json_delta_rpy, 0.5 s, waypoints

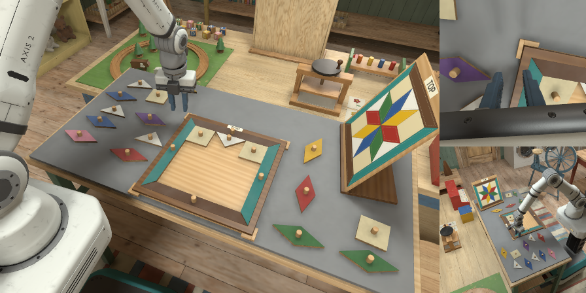R 577 -94 78, 0 -1 -100, 19 -98 1, 27. Camera -98 -437 680, 66 21 -72, 30 -95 1

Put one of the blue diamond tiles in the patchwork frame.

{"arm": {"position": {"x": 41.3, "y": 182.3, "z": -0.1}, "rotation": {"roll": 0.4, "pitch": -0.2, "yaw": 14.2}}}
